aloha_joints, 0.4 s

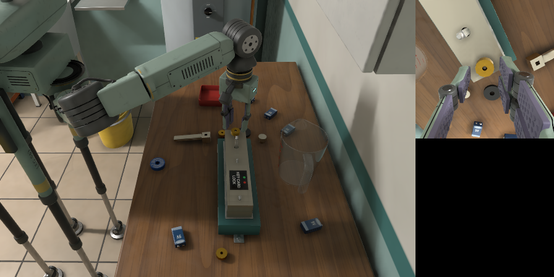R joints 57 118 -80 87 -62 100 149, 730 -69 137, 0 0 -100, -91 40 0, 36. Torso joints 610. Base. Camera 730 -742 702, -9 73 -68, 99 10 -2
[0.999, 2.055, -1.389, 1.526, -1.087, 1.753, 2.604, 0.30, 0.610, 0.000, 0.000, 0.000]

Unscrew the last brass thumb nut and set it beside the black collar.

[1.011, 2.033, -1.409, 1.566, -1.104, 1.717, 2.629, 0.00, 0.610, 0.000, 0.000, 0.000]
